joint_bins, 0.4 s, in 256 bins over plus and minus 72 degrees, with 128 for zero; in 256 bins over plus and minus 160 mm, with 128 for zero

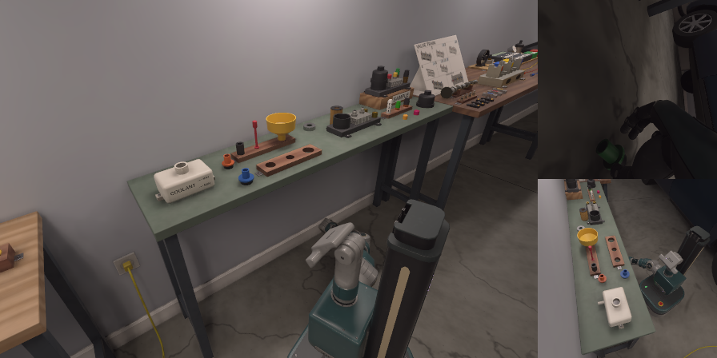R joints 30 60 -39 41 45 -104 92, 271 -630 55, -41 37 -83, -65 -76 -1, 42, tips 15 18 124, 24 75 126, 6 75 126, -10 40 66, -22 39 60. Torso joints 8. Base. Camera -144 574 1389, 53 -66 -54, -80 -59 -6

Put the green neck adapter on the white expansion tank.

127 126 128 126 128 130 129 112 128 128 128 128 128 128 128 128 128 128 128 128 128 128 128 128 128 128 128
